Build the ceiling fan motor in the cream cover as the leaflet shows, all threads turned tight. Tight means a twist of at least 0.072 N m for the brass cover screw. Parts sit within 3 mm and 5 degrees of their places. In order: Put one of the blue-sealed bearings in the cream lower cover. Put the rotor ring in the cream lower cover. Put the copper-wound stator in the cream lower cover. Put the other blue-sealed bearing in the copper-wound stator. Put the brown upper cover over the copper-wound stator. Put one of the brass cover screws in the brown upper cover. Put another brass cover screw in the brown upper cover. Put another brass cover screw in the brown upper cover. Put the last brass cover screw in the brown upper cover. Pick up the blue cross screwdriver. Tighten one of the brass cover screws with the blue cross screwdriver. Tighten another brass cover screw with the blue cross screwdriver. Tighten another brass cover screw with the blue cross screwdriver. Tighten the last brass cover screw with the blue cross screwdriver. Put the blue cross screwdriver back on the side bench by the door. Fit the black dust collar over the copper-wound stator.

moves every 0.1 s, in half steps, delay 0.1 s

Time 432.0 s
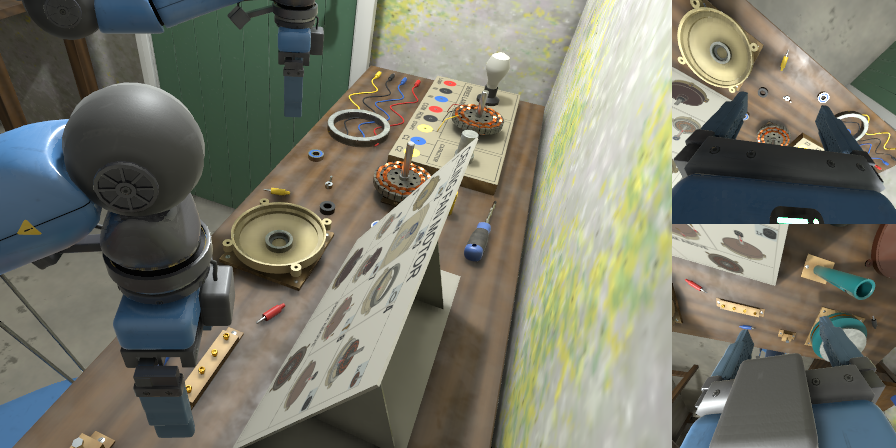C540 R471596309500600500506500400094e395562297 L485596444500600500494500600094e411552417

hold
R486506492
R464518478
R462518478
R480508488
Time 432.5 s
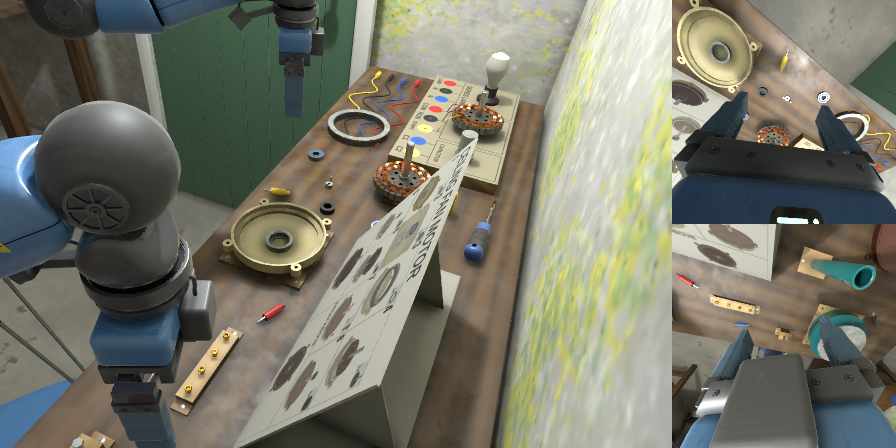C540 R466599306500600500506500400094e391562296 L485596444500600500494500600094e411552417

hold
hold
hold
L500500500
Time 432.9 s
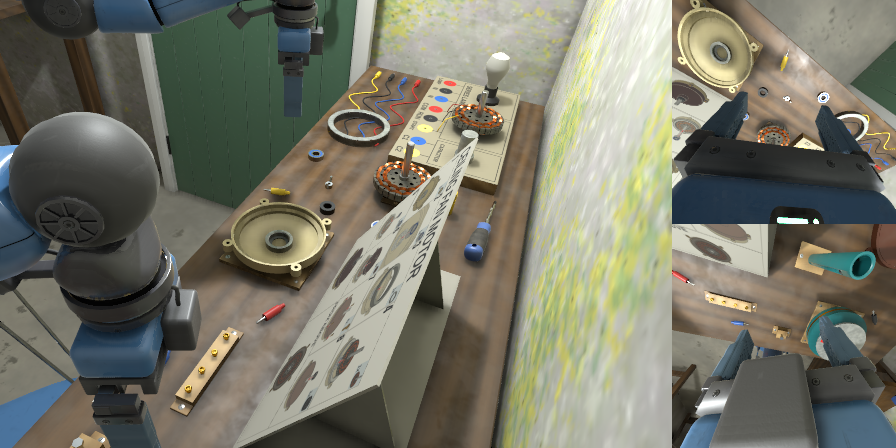C540 R465599305500600500506500400094e389563296 L485596444500600500494500600094e411552417

hold
hold
hold
hold
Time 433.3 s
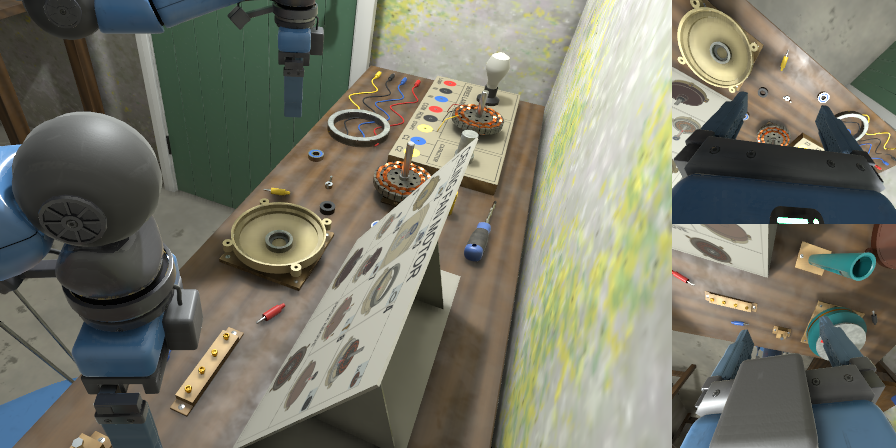C540 R465599305500600500506500400094e389563296 L485596444500600500494500600094e411552417

B502503497
B506511488
B512522476
B518533464
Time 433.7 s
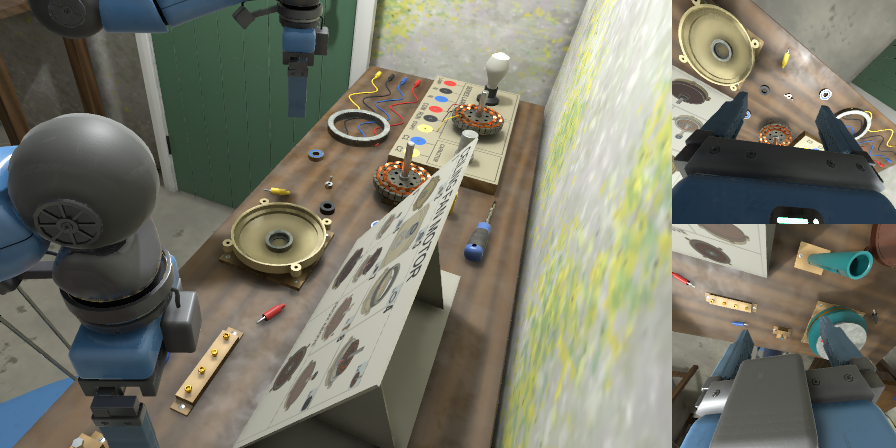C540 R465599305500600500503500400094e389563297 L488596443500600500497500600094e413552418

B523542455
B528548448
B531552443
B532553441
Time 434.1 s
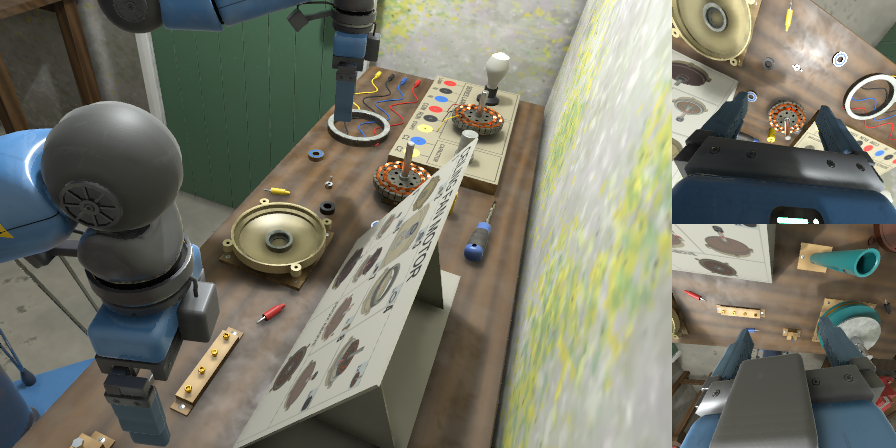C540 R468599309500600500489500401094e391563310 L511596443500600500511500599094e431552427

B531553440
B530550443
B527546447
B523540455
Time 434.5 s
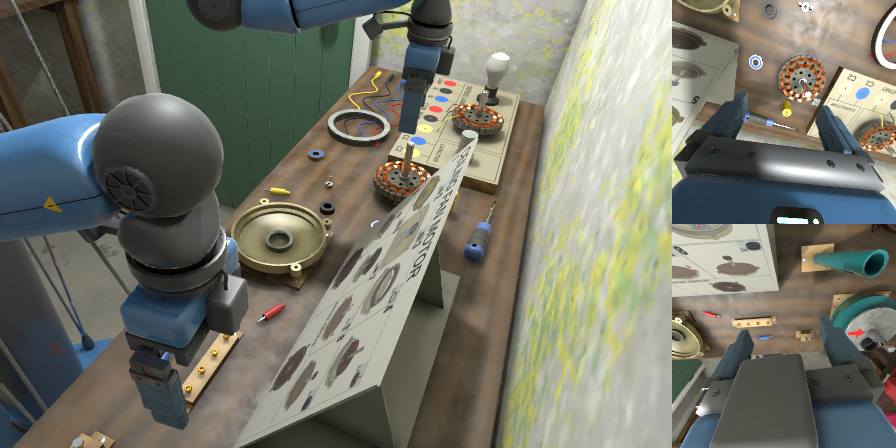C540 R473599313500600500471500404094e397563328 L540596436500600500529500596094e458552435

B518533464
B513523475
B506512487
hold
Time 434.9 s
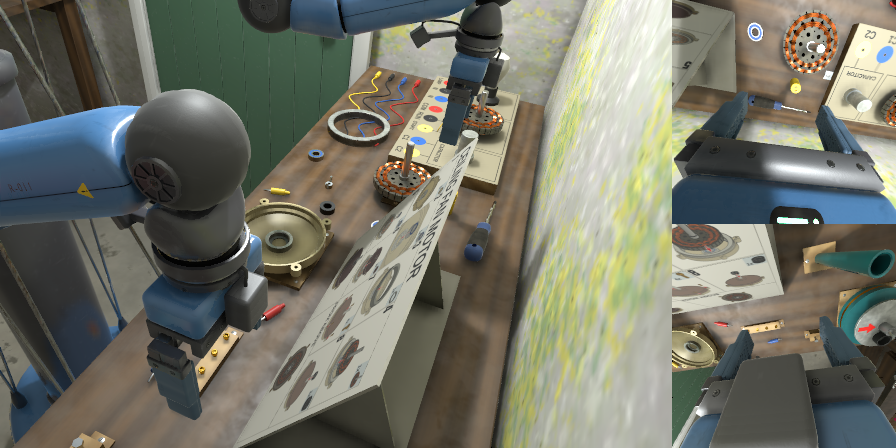C540 R477599314499600500462500408094e403563338 L555597431500600500538500592094e475552438

hold
hold
hold
hold
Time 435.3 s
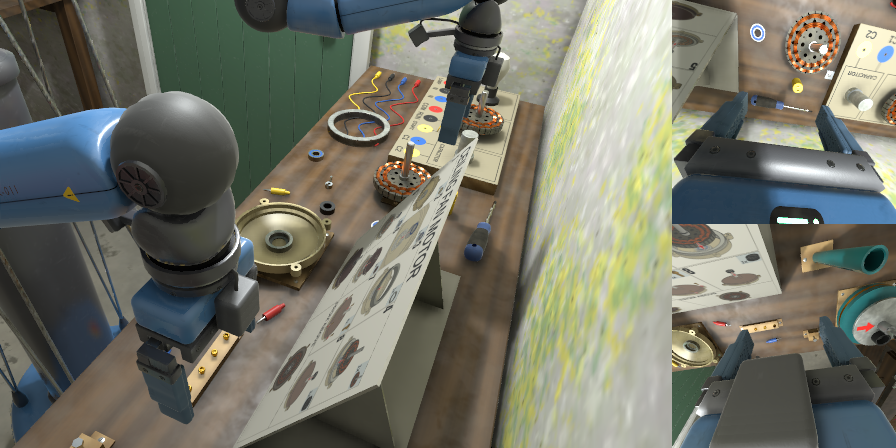C540 R475599313500600500462500408094e403563338 L553596429500600500538500592094e476552438

hold
hold
hold
hold
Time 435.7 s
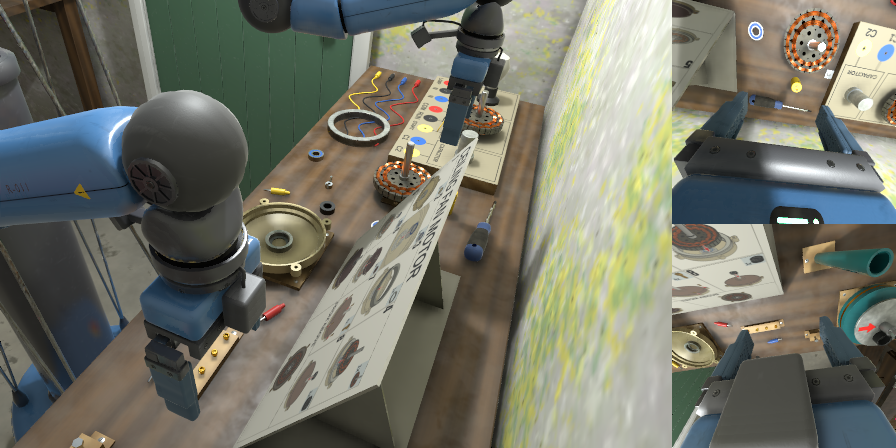C540 R476599314500600500462500408094e403563338 L555597430500600500538500592094e476552438

hold
L489510496500492500462
L479528493500478500500
L456548492500452500500
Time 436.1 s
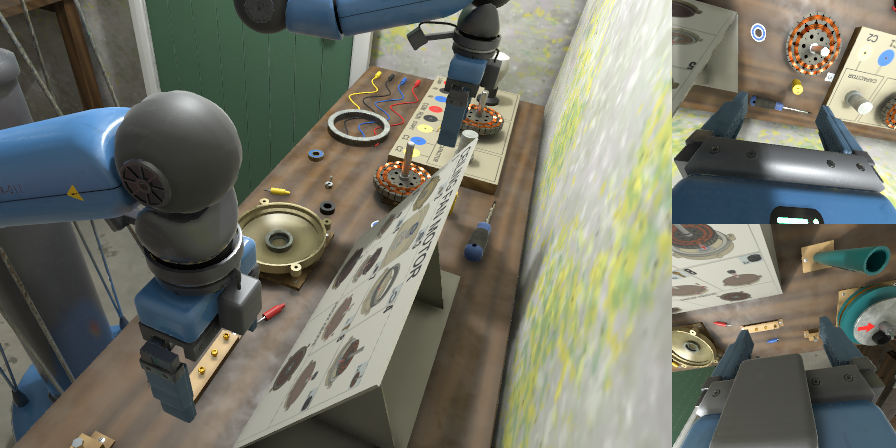C540 R475599314500600500462500408094e403563338 L552598429500600500534500594094e475553438

L437566490500428500500
L427580482500414500500
L429588472500412500500
L436590464500414500500
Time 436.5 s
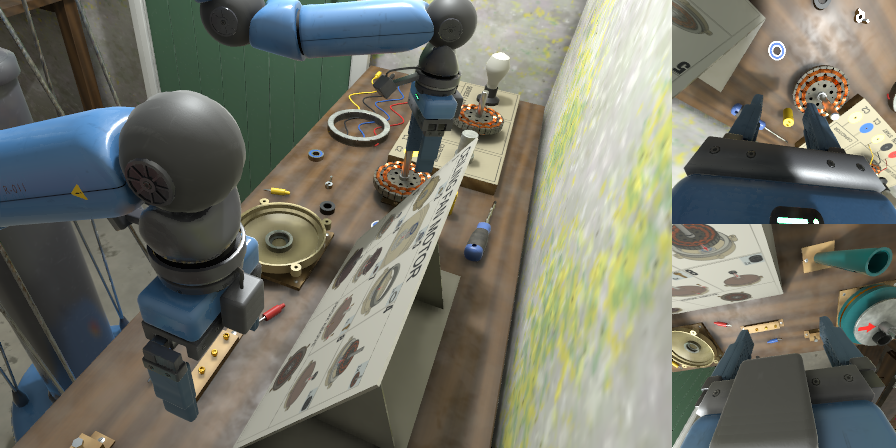C540 R476599314500600500462500408094e403563338 L539614426500600500479500598056e462558438

L448586463500422500500
L464568473500448500500
L479544484499474498500
L490520494
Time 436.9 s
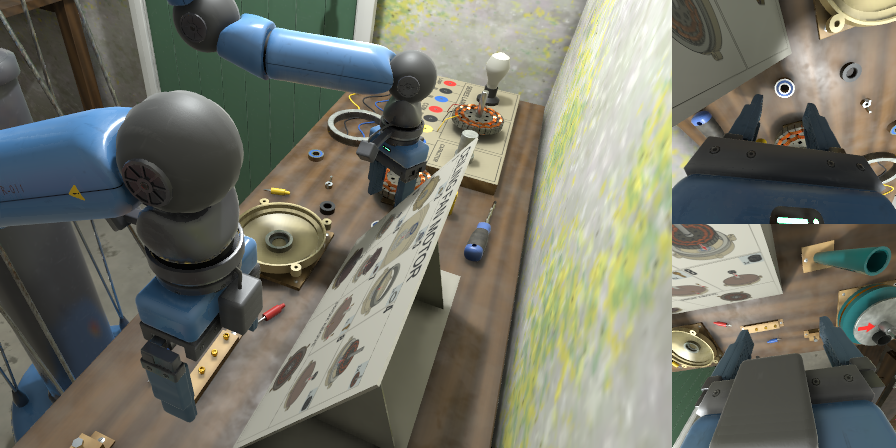C540 R476599314500600500462500408094e403563338 L529630419500600501436499577056e452561437

L497504499500498500500
L500498500
hold
L500502500
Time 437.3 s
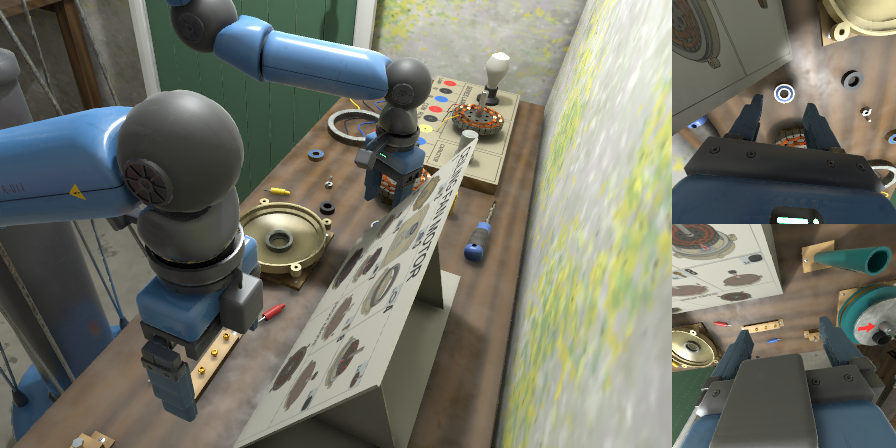C540 R475599314500600500462500408094e403563338 L528632419500600500434500575056e451561437

L500514500
L501528502
L499546503
L499556503
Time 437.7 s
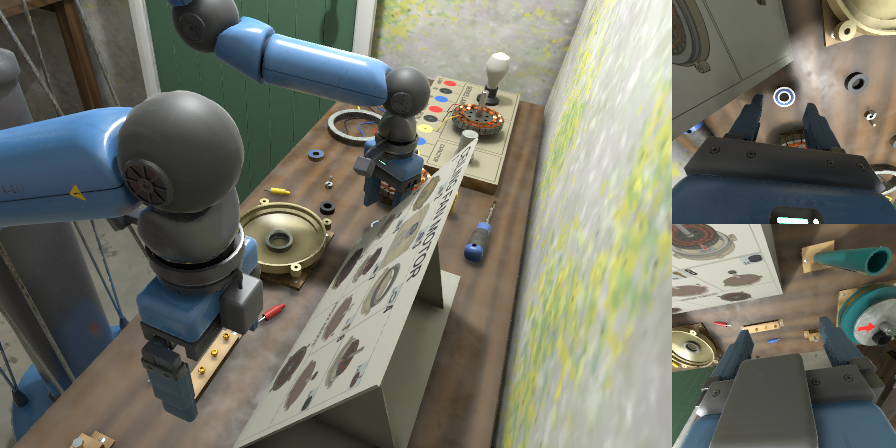C540 R476599314500600500462500408094e403563338 L528636419500600500435500576056e452561437

L500544500
L500524500
L500510500
hold
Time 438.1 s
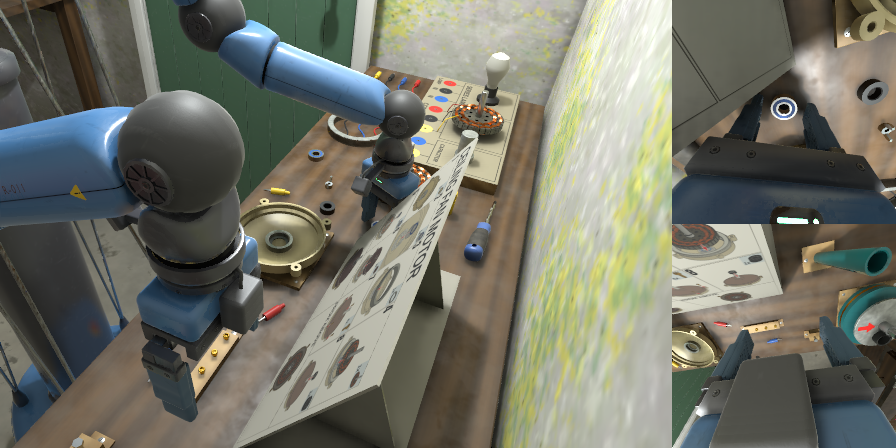C540 R476599314500600500462500408094e403563338 L528645419500600500435500576056e454561437

hold
L498498501498500501460
L498500501498500501460
L500500500500500500460
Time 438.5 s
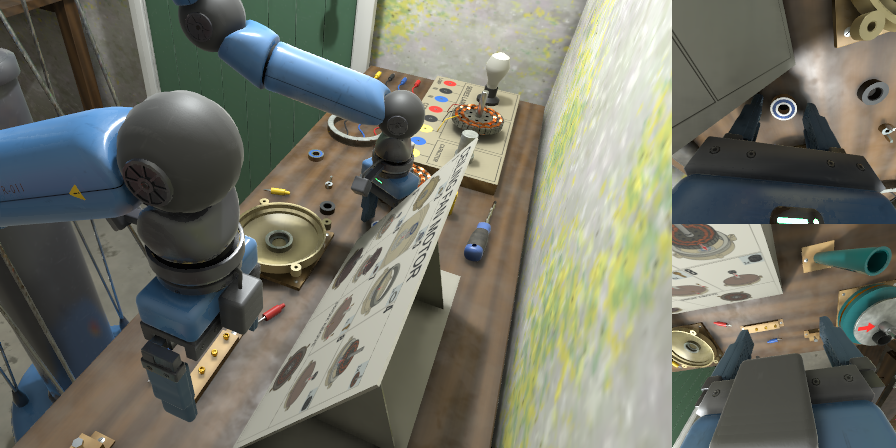C540 R475599314500600500462500408094e403563338 L528645419500600500435500576056e455561437

hold
hold
L500500500500500500460
L500500500500500500490
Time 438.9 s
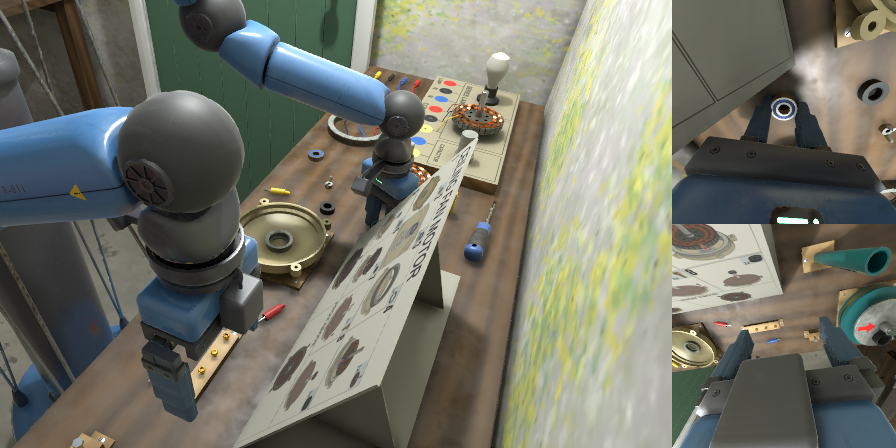C540 R476599314500600500462500408094e403563338 L528645419500600500435500576034e455561437

L500500500500500500490
L500500500500500500490
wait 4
L500488500
L495474504
L480452523
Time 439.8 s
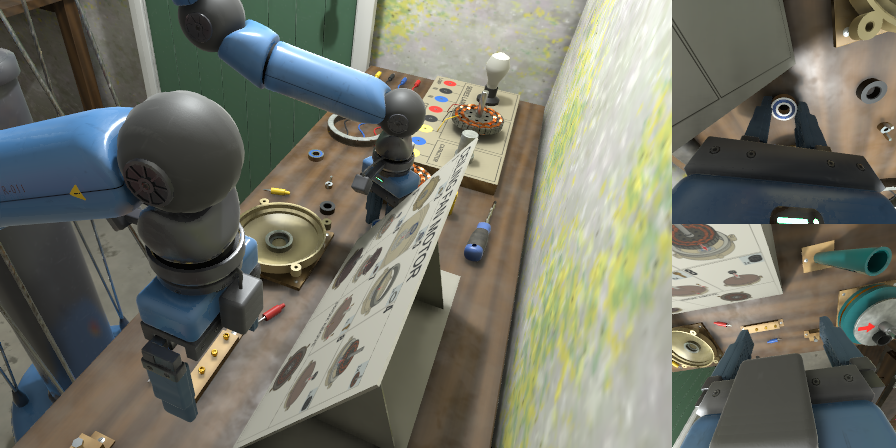C540 R476599314500600500462500408094e403563338 L528643419500600500435500576034e454561437

L457436539
L422444514
L395462476
L385478447
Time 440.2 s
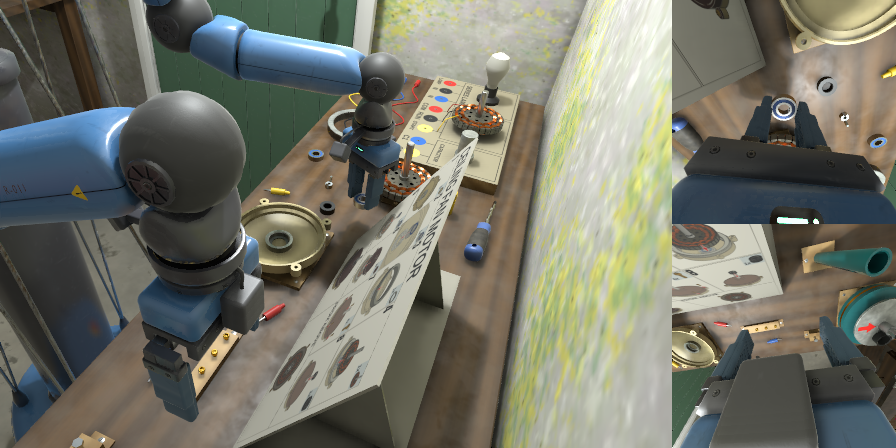C540 R476599314500600500462500408094e403563338 L516632422500600500434500576034e441563440

L388490430
L392504428
L400516435
L421520456
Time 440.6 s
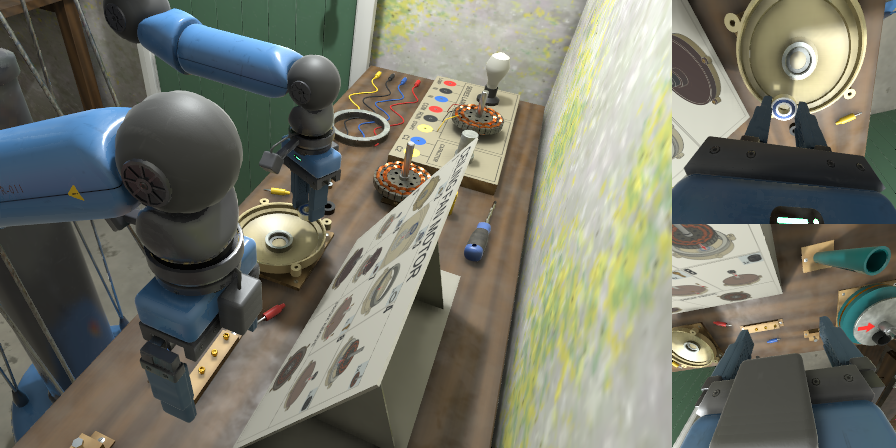C540 R475599314500600500462500408094e403563338 L492630408500600501435500576034e424563446

L446518475
L472510489
hold
hold
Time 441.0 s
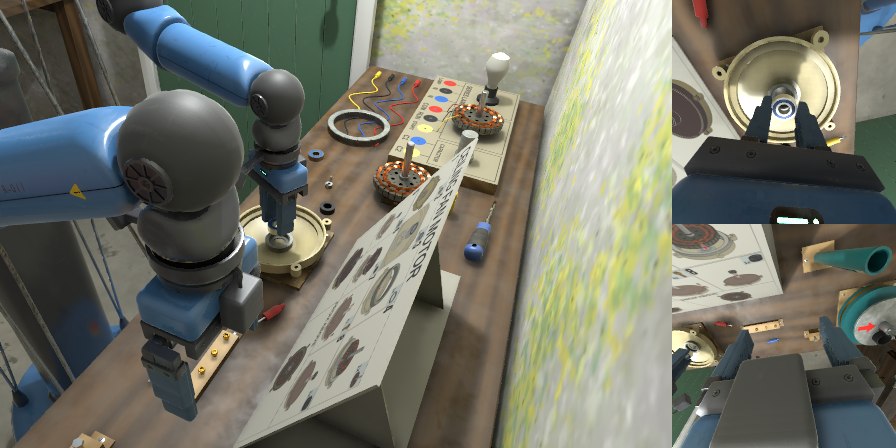C540 R475599314500600500462500408094e403563338 L482633404500600500435500576034e419563452

hold
hold
L502508499
L502518499
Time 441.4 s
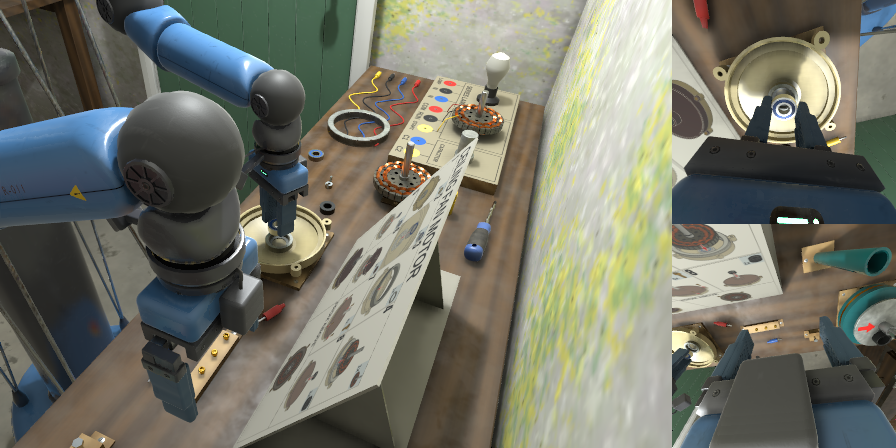C540 R476599314500600500462500408094e403563338 L482634403500600500435500576034e419563452

L502524499
L502526499
L502524499
L500520500
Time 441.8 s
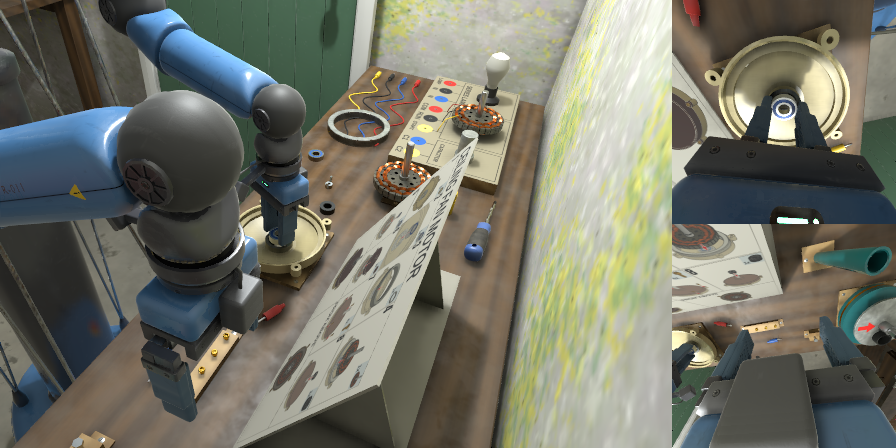C540 R476599314500600500462500408094e403563338 L482639403500600500435500576034e421563451

L498514501
L500516500
L500516500
hold
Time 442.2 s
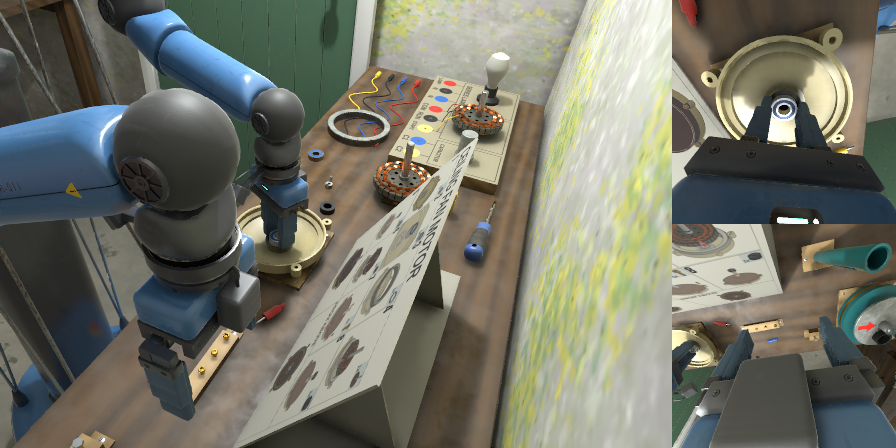C540 R475599314500600500462500408094e403563338 L482640403501600500435501576034e421563450

hold
hold
L500508500
L500502500500500500510
hold
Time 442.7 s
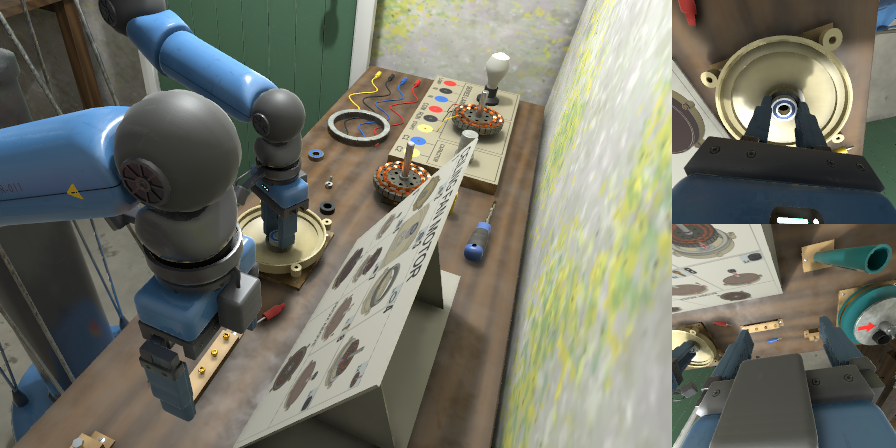C540 R475599314500600500462500408094e403563338 L482640403500600500435500576034e421563450

hold
hold
L500498500
L500486500
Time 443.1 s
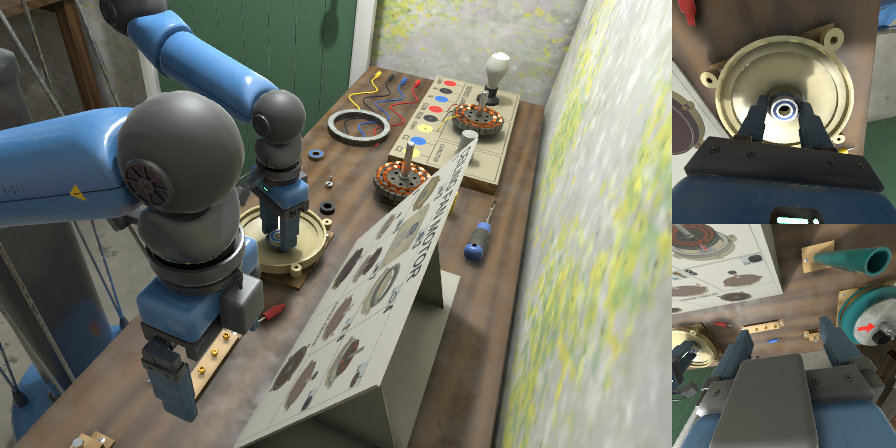C540 R476599314500600500462500408094e403563338 L483641403500600500435500576044e421563450

L498478501
L498486501
hold
hold
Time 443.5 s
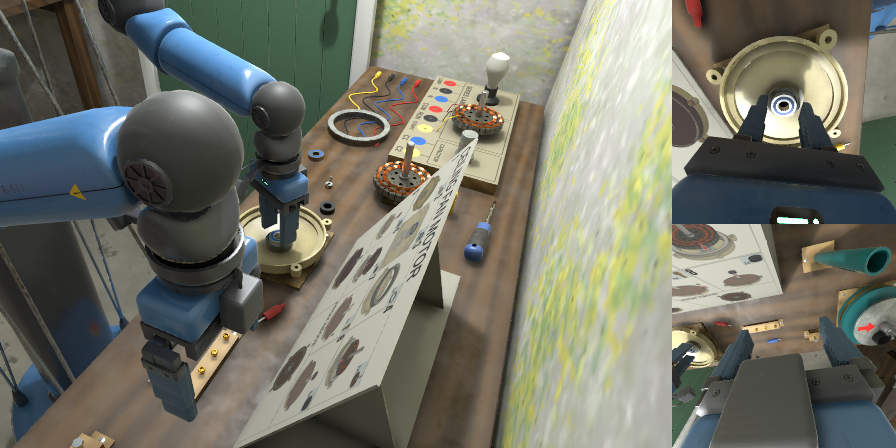C540 R476599314500600500462500408094e403563338 L482638403500600500435500576044e420563451

L500500500500500500469
hold
hold
hold
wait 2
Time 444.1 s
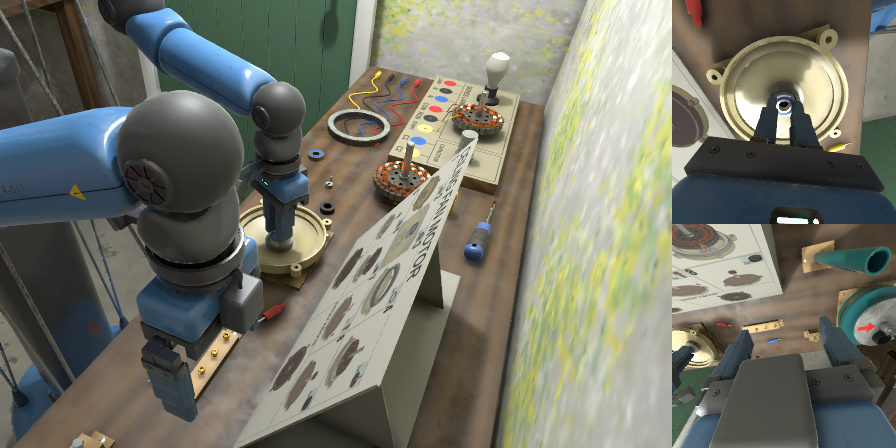C540 R476599314500600500462500408094e403563338 L482638403500600500435500576014e420563451

L500502500
L500506500
L502510499
L502514499
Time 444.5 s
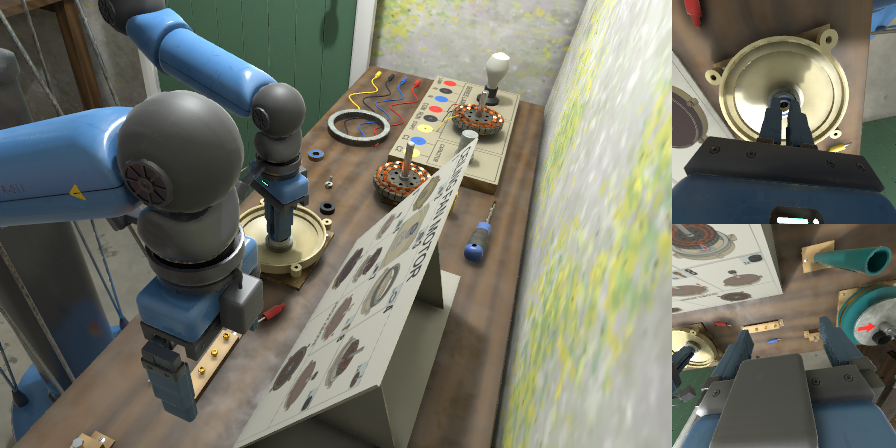C540 R476599314500600500462500408094e403563338 L482638403500600500435500576013e420563451

L500516500
L500522500
L500528500
L500530500
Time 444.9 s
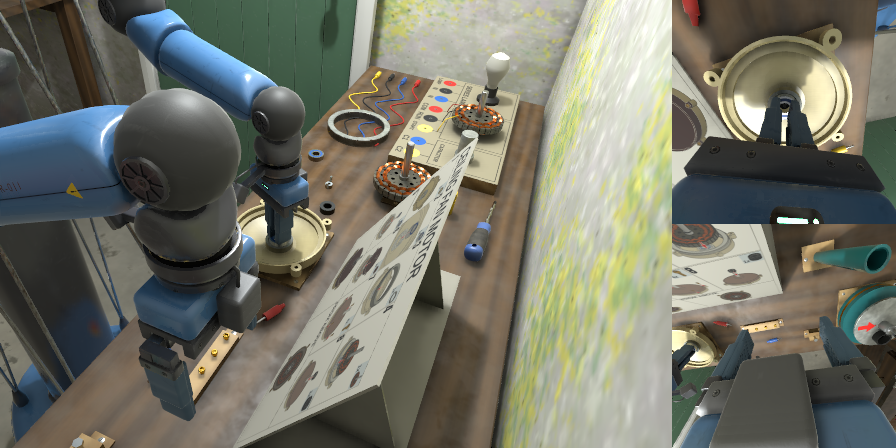C540 R475599314500600500462500408094e403563338 L483640403500600500435500576013e421563450

L500528500
L500530500
L500532500
hold
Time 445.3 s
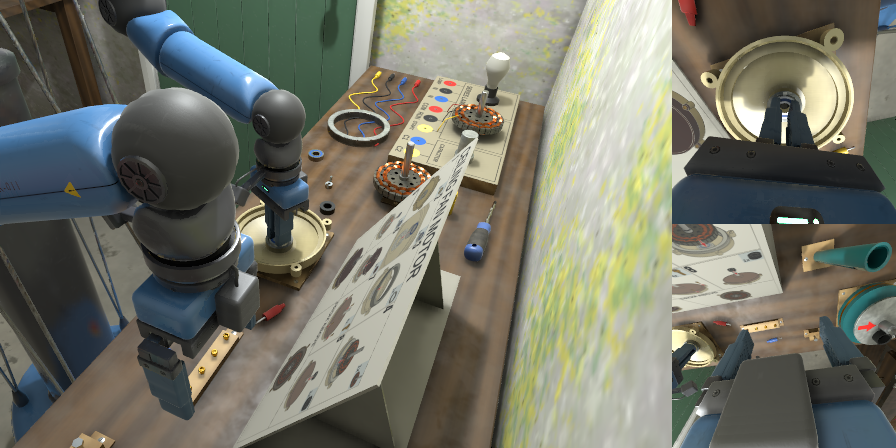C540 R475599314500600500462500408094e403563339 L483641403500600500435500576013e422563450

hold
hold
L500518500
L501500502500502500531
L502464504
